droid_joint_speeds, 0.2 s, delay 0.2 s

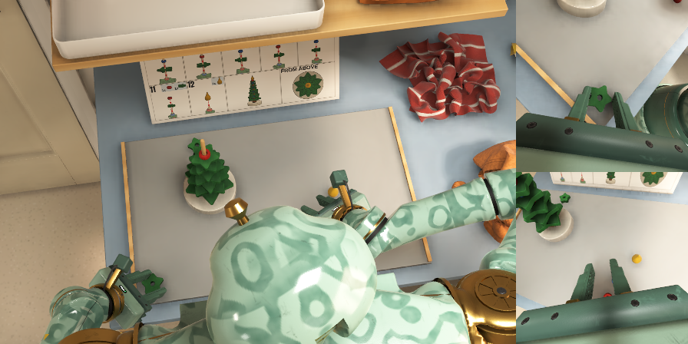R joints 65 45 -112 127 22 -72 105, 373 -112 107, 57 30 -77, 46 -89 0, 27. L joints -23 40 -12 116 70 -52 -33, 288 220 29, 35 -54 -77, -84 -55 0, 37. Torso joints 387. Base. Camera -66 71 1333, 39 -6 -92, -15 -99 0

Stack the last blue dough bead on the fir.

[-0.11, -0.02, -0.02, -0.11, -0.16, -0.05, 0.19, 0.76, 0.00, 0.00, 0.00, 0.01, -0.01, 0.00, 0.01, 0.68, -0.001, 0.000, 0.000, 0.00]
